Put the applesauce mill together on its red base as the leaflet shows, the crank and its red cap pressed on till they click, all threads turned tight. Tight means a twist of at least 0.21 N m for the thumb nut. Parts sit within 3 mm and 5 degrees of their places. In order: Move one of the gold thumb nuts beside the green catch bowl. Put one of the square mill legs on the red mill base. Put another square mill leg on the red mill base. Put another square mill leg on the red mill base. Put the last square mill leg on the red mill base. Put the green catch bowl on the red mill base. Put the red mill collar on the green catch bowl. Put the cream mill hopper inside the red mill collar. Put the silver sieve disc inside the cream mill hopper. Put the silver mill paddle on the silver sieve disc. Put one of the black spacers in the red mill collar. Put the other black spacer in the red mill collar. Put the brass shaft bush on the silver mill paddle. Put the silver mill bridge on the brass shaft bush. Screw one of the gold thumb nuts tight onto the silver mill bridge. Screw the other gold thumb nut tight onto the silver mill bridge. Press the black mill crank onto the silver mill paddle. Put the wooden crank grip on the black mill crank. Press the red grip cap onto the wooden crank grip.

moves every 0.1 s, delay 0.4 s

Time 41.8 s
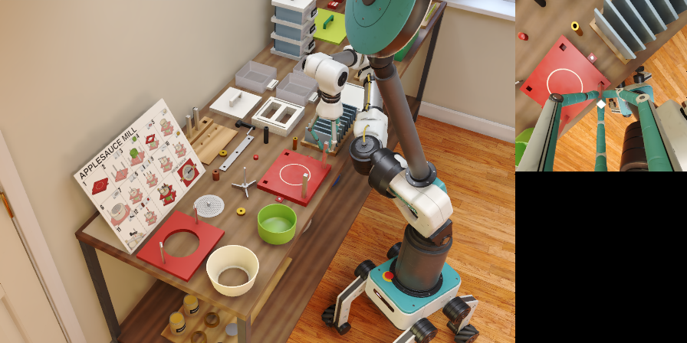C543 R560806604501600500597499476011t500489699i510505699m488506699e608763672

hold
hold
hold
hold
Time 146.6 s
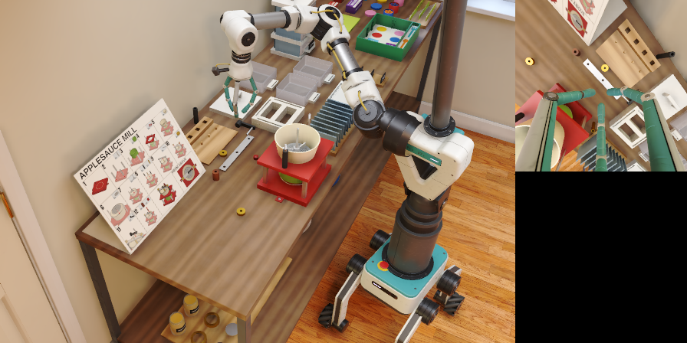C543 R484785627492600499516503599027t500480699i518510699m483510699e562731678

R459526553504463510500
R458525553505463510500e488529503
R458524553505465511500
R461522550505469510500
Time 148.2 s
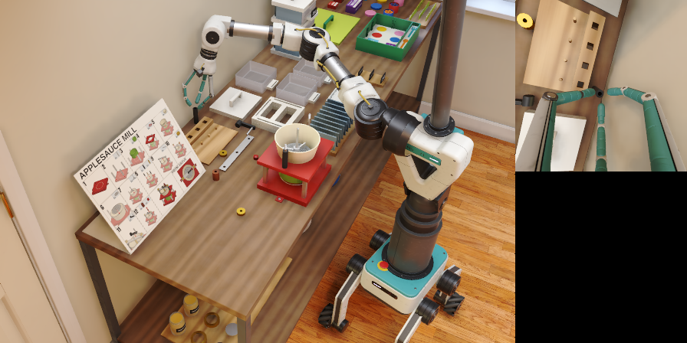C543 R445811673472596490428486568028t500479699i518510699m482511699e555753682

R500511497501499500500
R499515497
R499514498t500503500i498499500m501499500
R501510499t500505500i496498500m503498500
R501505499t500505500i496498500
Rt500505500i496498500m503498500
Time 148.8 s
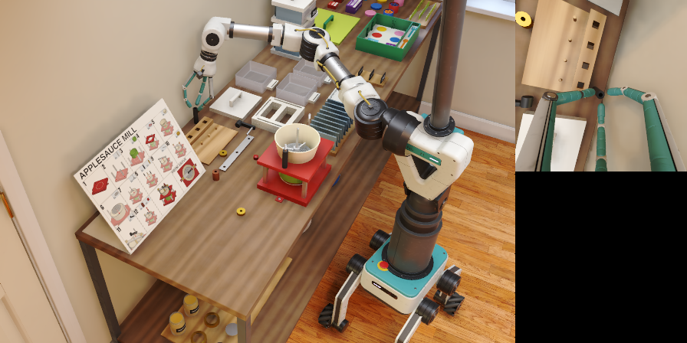C543 R445813673472596491428486568028t500479699i518510699m482511699e555753682

Rt500505500i496498500m503498500
Rt500505500i496498500m503498500
R502499500t500501500i496498500m504498500
Rt500503499i497498499m503498499
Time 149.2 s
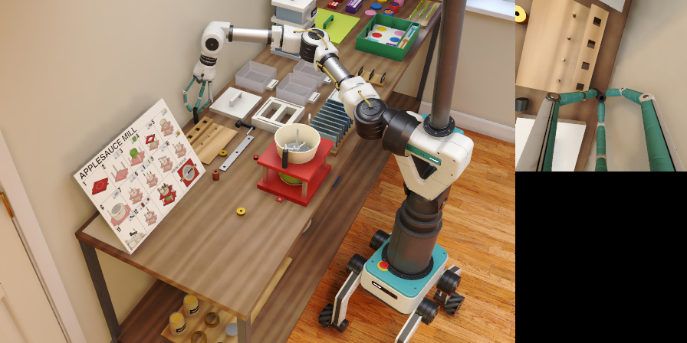C543 R444817672472596491428486567020t500485699i514508699m485509699e555754682

Rt500506498i493496497m507496497
hold
Rt500505498
hold
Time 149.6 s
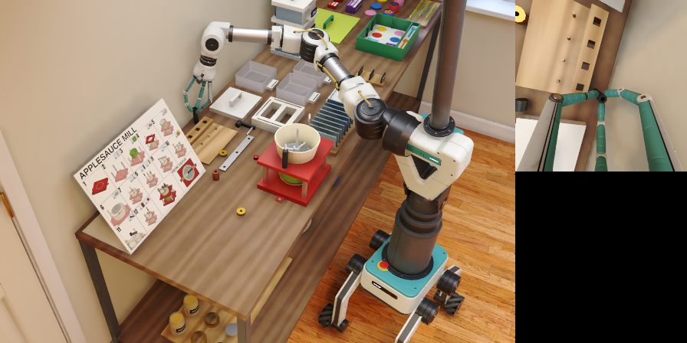C543 R444817672472596491428486567015t500488700i512507700m487508700e555754682

hold
R502488500i494497498e495503498
R503475499e495500497
R511460496500499501500
R520450491500498500500
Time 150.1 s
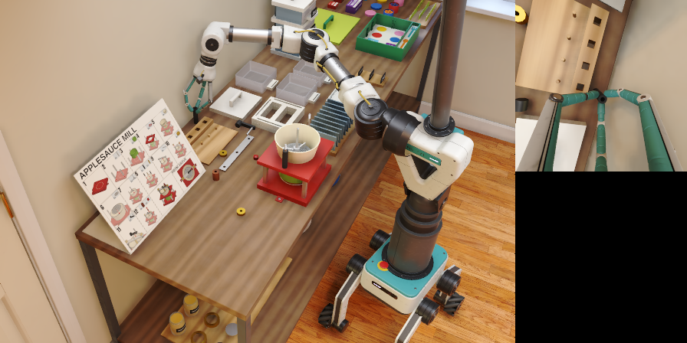C543 R444817672472596491428486567013t500489699i511506699m487508699e555754682

R532445486500497500500
R541446481500496500500
R547449477500496500500
R551453474500495500500e529489508
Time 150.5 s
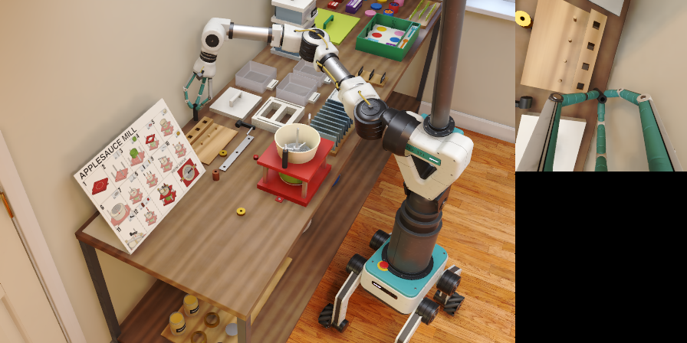C543 R445812672472596491427485567013t500489699i511506699m487508699e555754682

R553456472500495500500
R554459470499495500500
R554461469499495499500
R554462467499495499500
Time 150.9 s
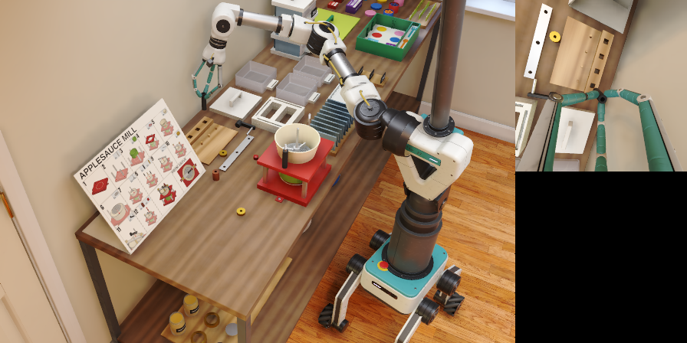C543 R456795667472596490425485565013t500489699i511506699m487508699e563748684

R554464466500495499500
R555466465500495499500
R555468464500496499500
R556470463499496500500
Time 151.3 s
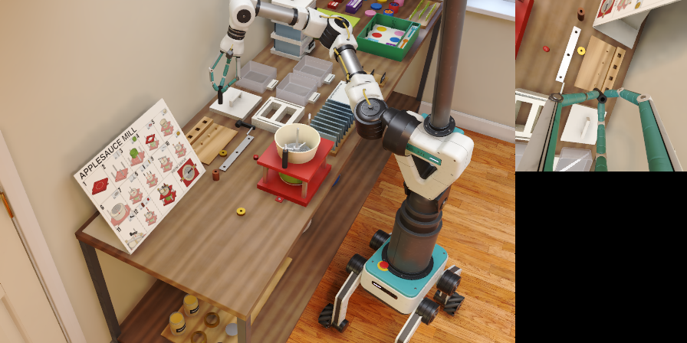C543 R472782657472595489422485561013t500489699i511506699m487508699e574744686

R557473462499496500500
R558475462499496500500t500504499i493498498m506495498e518499501
R560478463500497499500e507509503
R560480463500497499500e505510503
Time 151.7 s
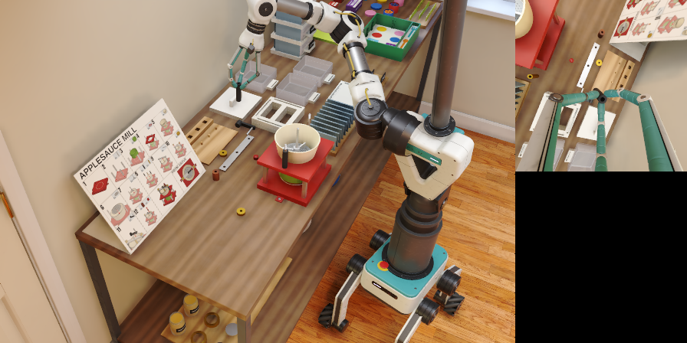C543 R489771646473596488419485557013t500489699i511506699m487508699e583740687

R562483465500497499500e507509503
R563485466499497499500i495497498e502511503
R566487469e505509503
R565490470499498499500e500510503
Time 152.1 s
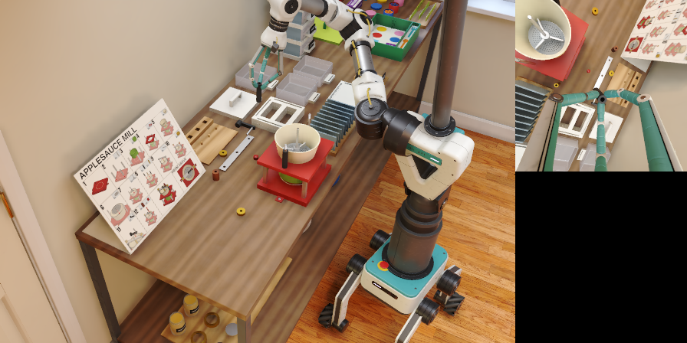C543 R507763634473595487417484553013t500489699i511507699m487507699e590739687

R561494474e498510503
R553497478
R537503486500499499500i495497498m508497497
R522508492
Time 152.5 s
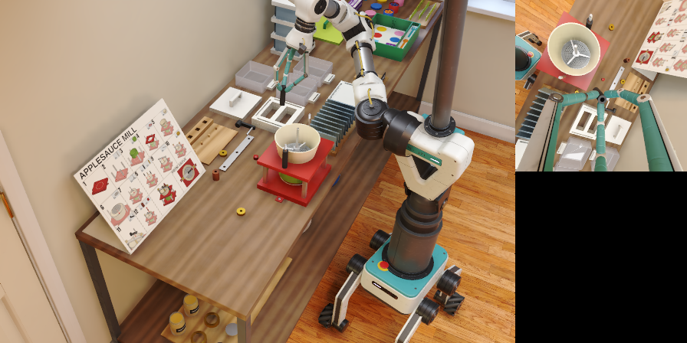C543 R526758623474595486415484551013t500489699i511507699m486507699e592742688

R511508496
hold
hold
hold
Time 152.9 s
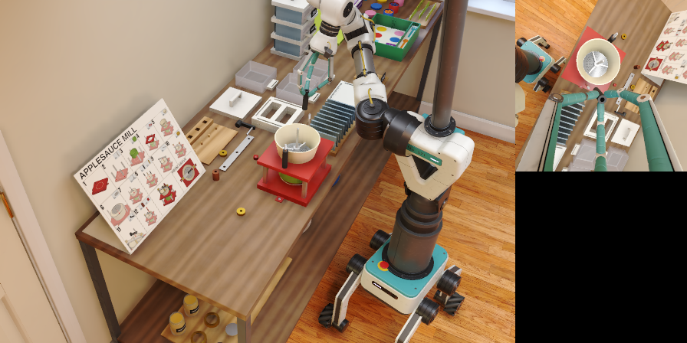C543 R543757615474595485415485550013t500489699i511507699m487507699e593743688

hold
hold
hold
hold
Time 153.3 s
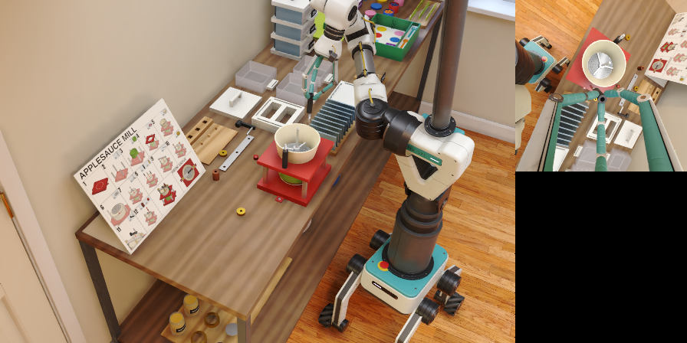C543 R546760614475596485415485550013t500489699i511506699m487508699e593745689

hold
R502502499502500499500
R502505498504500498500
R502508498504500497500
R501508498
R502506499
Rm506495498
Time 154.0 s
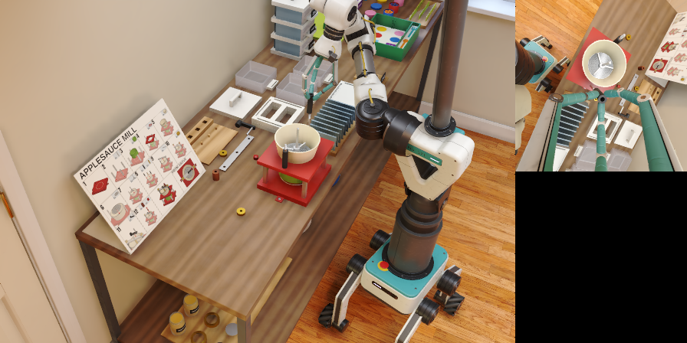C543 R546760614475596486414485550013t500489699i511506699m487508699e593745689

hold
hold
R501499500
hold
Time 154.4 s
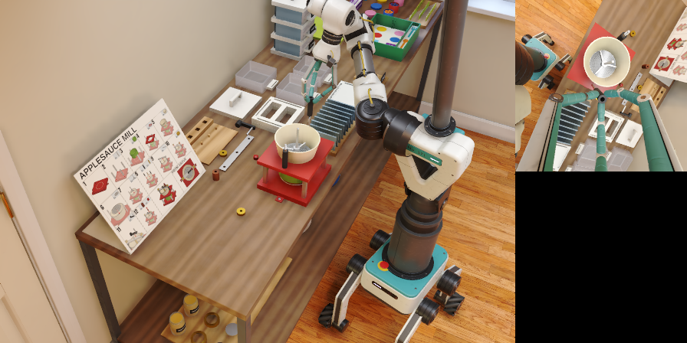C543 R546763614478597489414486549013t500489699i511506699m487508699e592743688

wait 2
R502510500
R502522500e502519504
R502533500i495497498m507497497e504527506
R502539500e505531506
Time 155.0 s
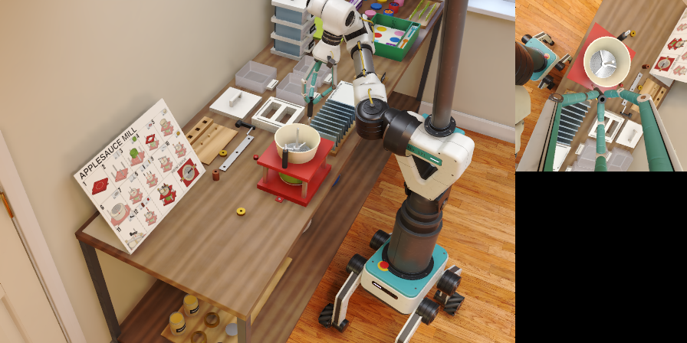C543 R546763614478597489414486549013t500489699i511506699m487507699e592744689

R502543500e505534506
R501542500e497539506
R502534500e491537504
R502525499e488532503
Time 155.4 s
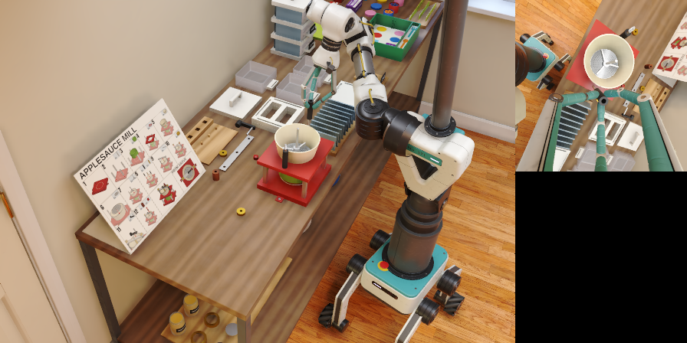C543 R546770614478597489414486549013t500489699i512506699m488507698e593748689

R501515499e491522501
Re495513501
hold
hold
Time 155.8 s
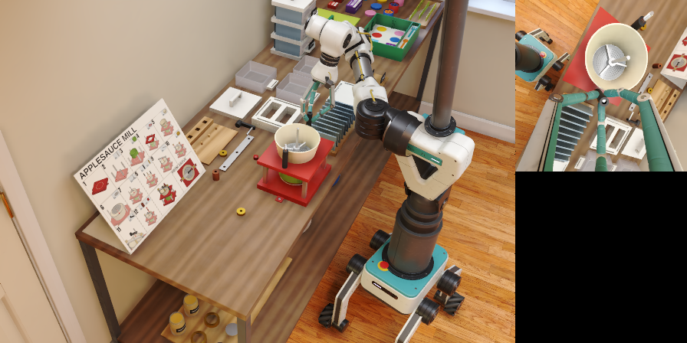C543 R546783614478597489414486549013t500489699i512506699m488508698e593758691

R502499500i494499498m506495498
hold
Rt500503499i496499499m504496499
Rt500501500i499499500m502499500
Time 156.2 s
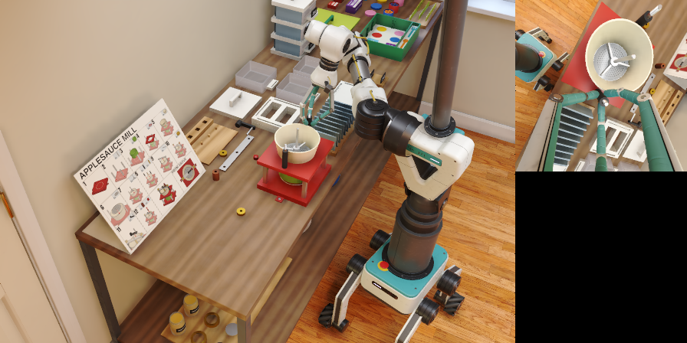C543 R546786614478597489414486549013t500489699i512506699m488508698e590763692

Rt500499500i501500500m500501500
Rt500499500i501500500m499501500
Rt500498500i502501500m498501500
Rt500497500i503501500m498501500
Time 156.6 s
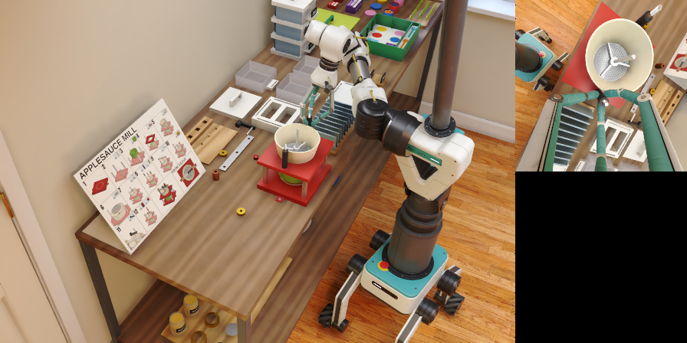C543 R546786614478597489414486549013t500489699i512506699m487508699e590763692

Rt500497500i504502500m498501500
Ri504502501m500500499
Rt500497500i502502500m501499500
Rt500497500m500499500
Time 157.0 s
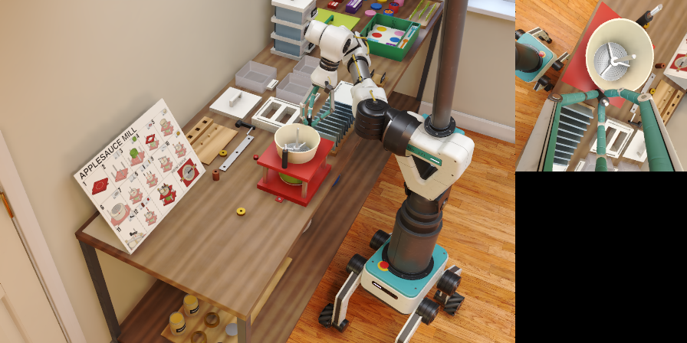C543 R546786614478597489414486549017t500487699i512506699m485509699e590763692

R501497500m499500501
R501488500
R501478500
R501469499501500499500
